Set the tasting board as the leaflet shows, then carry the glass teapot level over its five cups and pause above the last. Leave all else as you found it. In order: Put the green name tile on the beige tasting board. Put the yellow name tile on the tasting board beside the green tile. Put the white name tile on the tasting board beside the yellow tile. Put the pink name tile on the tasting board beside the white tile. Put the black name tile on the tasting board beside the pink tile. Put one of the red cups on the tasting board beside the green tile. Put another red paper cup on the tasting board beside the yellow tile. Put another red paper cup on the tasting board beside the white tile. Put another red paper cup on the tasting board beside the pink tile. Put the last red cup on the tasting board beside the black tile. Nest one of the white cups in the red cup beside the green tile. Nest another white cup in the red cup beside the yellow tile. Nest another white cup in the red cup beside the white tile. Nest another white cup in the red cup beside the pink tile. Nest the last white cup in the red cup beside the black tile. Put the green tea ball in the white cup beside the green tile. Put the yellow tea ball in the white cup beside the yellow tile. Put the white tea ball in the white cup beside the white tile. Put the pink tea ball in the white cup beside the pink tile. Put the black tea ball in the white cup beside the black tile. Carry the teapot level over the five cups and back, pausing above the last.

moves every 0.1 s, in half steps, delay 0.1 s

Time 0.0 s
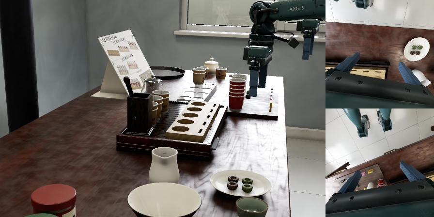C516 R623559620500600500459500409110e655521687 L565575543500600499460499409110e619510493

hold
R500494500 L500494500
R500480500e500482500 L500480500e500482500
R500466500e500464500 L500466500e500464500
R500460500e500458500 L500460500e500456500
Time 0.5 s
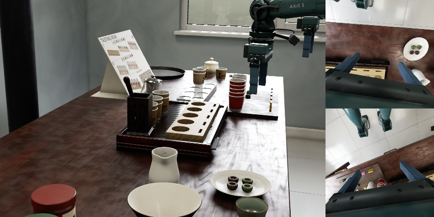C516 R623555620500600500459500409110e655517687 L565570543500600499460499408110e619506493

R500468500e500466500 L500468500e500464500
R500482500e500480500 L500482500e500480500
hold
L500500500
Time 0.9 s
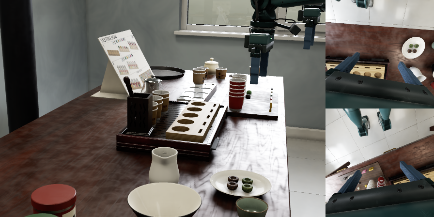C516 R623551620500600500459500409110e655512687 L565566543500600499460499409110e619501493

hold
hold
hold
B501502501
B504506502
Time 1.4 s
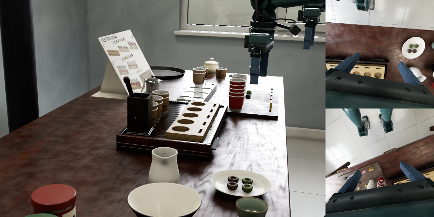C516 R623551620500600500460500409110e654512686 L565566543500600499460499408110e619501493

B509511504
B513516506
B517521509
B520525510
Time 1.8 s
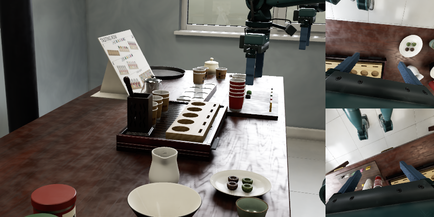C516 R615551615500600500461499408110e646512682 L558566537500600499461499408110e614501488

B523529511
B525532513
B527535514
B529536515
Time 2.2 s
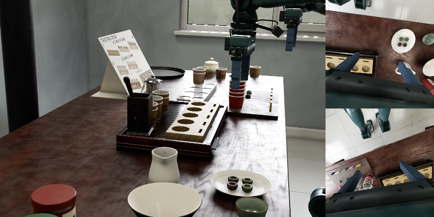C516 R599551603500600500465500406110e627512671 L545566523500600499465499406110e603501476

B530537515
B530538515
B529538514
B528536514
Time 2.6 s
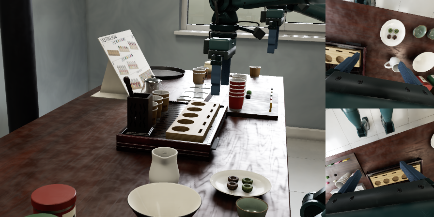C516 R580551589500600500469500405110e605512658 L530566506500600499469499405110e590501462

B526534514
B524531513
B522528511
B519524509
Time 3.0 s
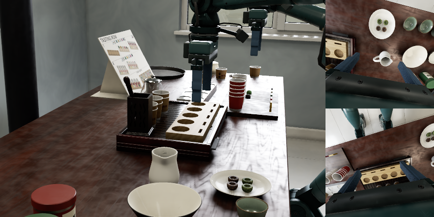C516 R565551576500600500472500404110e588512646 L518566491500600499473499404110e579501449

B515519508
B512514506
B508509504
B504505502
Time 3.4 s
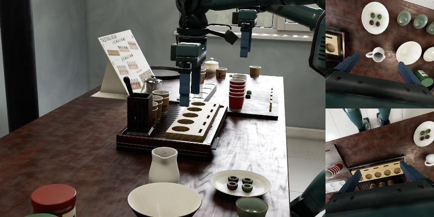C516 R558551569500600500474500403110e579512640 L513566484500600499474499403110e574501443

hold
hold
hold
hold
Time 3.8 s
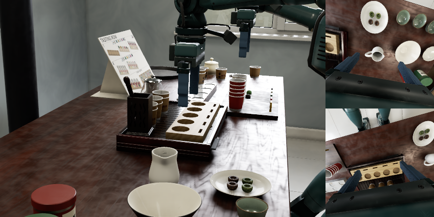C516 R558551569500600500474500403110e579512639 L513566483500600499475499403110e574501443

hold
R509508518500508500460 L518484495
R518516540500516500460 L534464492
R530524563500526500460 L550440488
R538530579500532500460 L555428485
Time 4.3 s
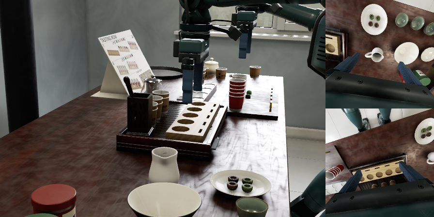C516 R560553574500600500467500406097e582514647 L517561482500600499475499403110e580501439

R542534586500536500460 L551448485
R543536588500536500460 L544478489
R541536589501536497460 L526498493
R541534589501536497460e580520576
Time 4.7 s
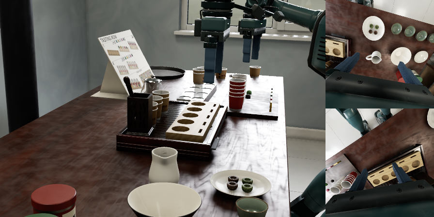C516 R569560593499600499443499418061e595520665 L527552480500600500475500403110e586504434

R542534591502538499468
R544536590500538500500
R543536588500536500500
R541536589502536499500
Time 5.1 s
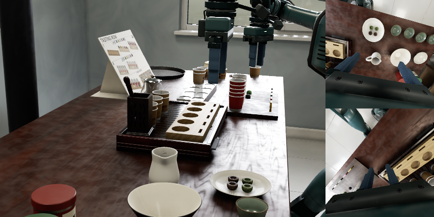C516 R578568612499600499423499437025e616525680 L528552479500600499475500403110e586504434

R541534589502536499500
R543534588501536497500
R543534588500536500500
R541536589500536500500
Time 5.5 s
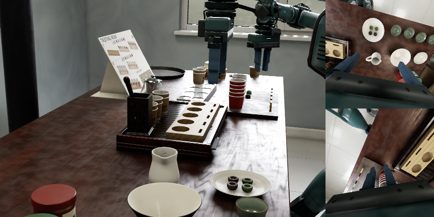C516 R587576631500600499409500460024e642531686 L528552479500600499475500403110e586504434

R541536589502538499500
R541534589502538499500
R541534589502536499500
R541536589500536500500e594508477
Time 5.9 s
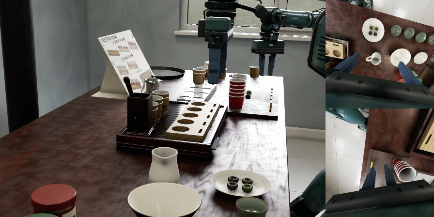C516 R596583650500600500401500486024e666534684 L527552479500600499475500403110e586504434

R541536589500536500500e580510472 Le500504500
R541536589502536499500
R541536589502534499500
R542540586502528499500
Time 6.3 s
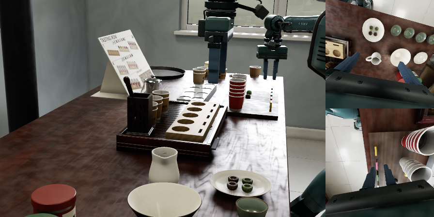C516 R605591670500600500401500513024e681535678 L528552479500600499475500403110e586504434

R539546584500520500500e537500481 Le500498500
R535548572500510500500e525500487
R520542544503504501500e509498495
R507534514
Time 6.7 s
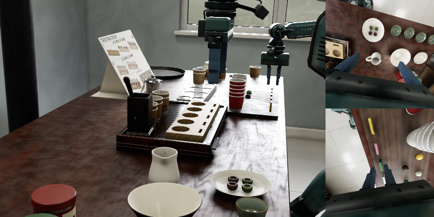C516 R613601686500600499403500525024e686534675 L528552480500600499475499403110e586504434

R499520503
R499508498500500500500
R499500498
hold
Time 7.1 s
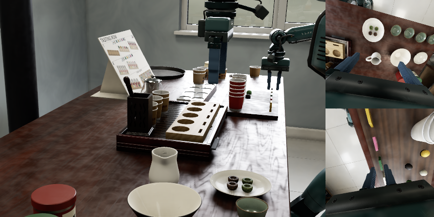C516 R613605687500600500403500526024e686534675 L528552479500600499475499403110e586504434

hold
R500500500
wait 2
R499522503
R498544505
R497552504
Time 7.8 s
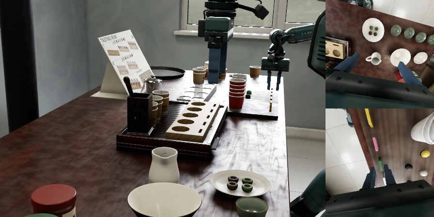C516 R613608687500600500403500526024e684534676 L528552479500600499475500403110e586504434

R499546503
R500528500
hold
hold
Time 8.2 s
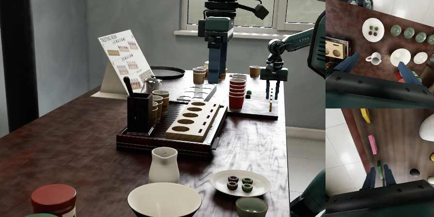C516 R613615688500600500403500526024e682534677 L527552479500600499475499403110e586504434

R500498500500500500476
hold
R500500500
hold
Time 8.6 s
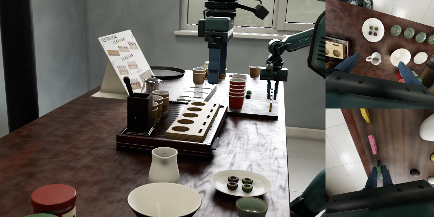C516 R613615688500600500403500526007e682534677 L528552479500600499475499403110e586504434

hold
hold
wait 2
R500476500e512506496
R499450498e516508492
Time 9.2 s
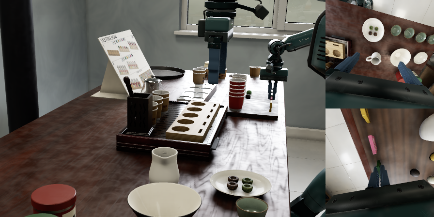C516 R613615688500600500403500526006e683534677 L527552479500600499475499403110e586504434

R489426483
R475416464
R464416447
R456422433
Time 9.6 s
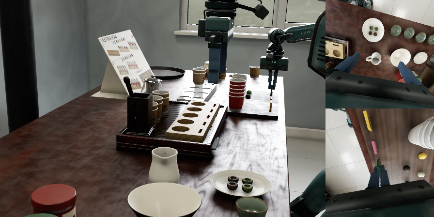C516 R610599682500600500403500526006e683535677 L528552479500600499475499403110e586504434

R448438421
R442456413
R439474408
R439488403
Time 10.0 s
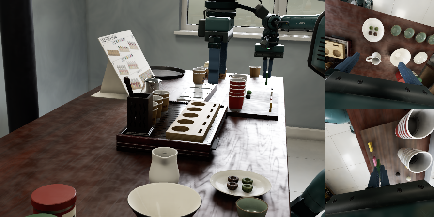C516 R598587665500600500403500526006e669534683 L528552479500600499475499403110e586504434

R438496401
R436500402e384494515 Le498500501
R437500404e377492505
R437500404e376488494
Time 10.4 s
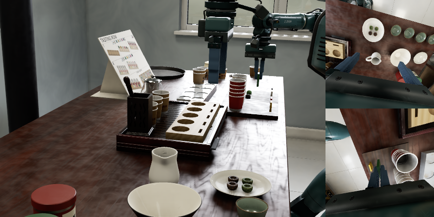C516 R585586644500600500403500526006e643533686 L527552480500600499475499403110e586504434

R439502403
R437500404
R437500404
R437500404
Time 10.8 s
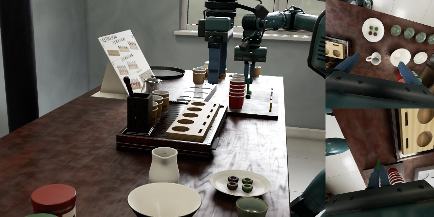C516 R571586624501600500403501526006e616532680 L528552479500600499475499403110e586504434

R437500404
R437500404e400492432
R436500402
R437498404
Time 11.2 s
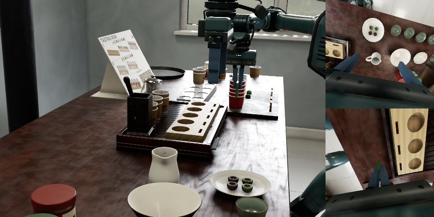C516 R558586603501600500403501526006e593531665 L527552479500600499475499403110e586505434

R437498404
R437500404
R437500404
R436502402
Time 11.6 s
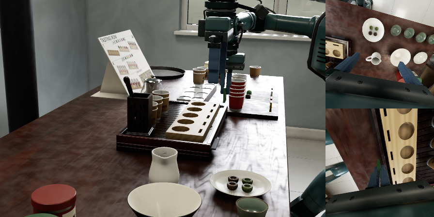C516 R545586582501600500403501526006e578531645 L527552479500600499475499403110e586505434

R435506405499500503500
R436512407
R442526413
R449538423
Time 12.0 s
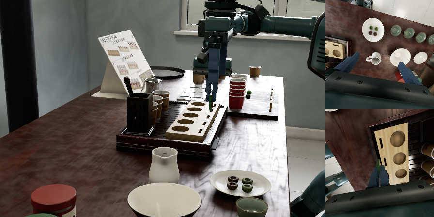C516 R531588562501600500403501526006e570533623 L527552479500600499475499403110e586505434

R467542454
R486536487
R497522504
hold
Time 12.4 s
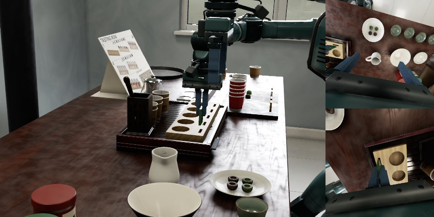C516 R526596553500600500403500526006e569537615 L527552479500600499475499403110e586505434

hold
hold
hold
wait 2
R501510502
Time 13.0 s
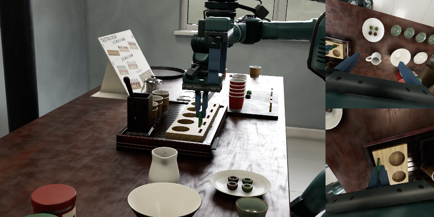C516 R526596553500600500403500526006e569537615 L527552479500600499475499403110e586505434

R501522502
R501526502
R501524502
R500526500
